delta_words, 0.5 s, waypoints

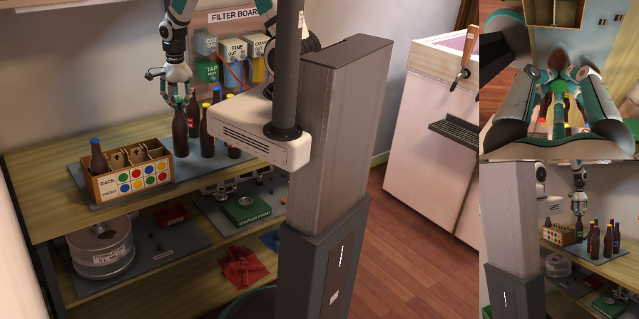R -205 629 1391, 0 100 0, 32 0 95, 21, tips 0 -19 146, 17 -6 147, 11 15 146, -11 14 147, -18 -6 146. Base. Camera 888, 0 52 85, 100 -1 0

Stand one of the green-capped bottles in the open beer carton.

R left 60 up 98 near 30 ccw 2 close 15t500515492i478508486m487482487r514482487l519506488 B500500500
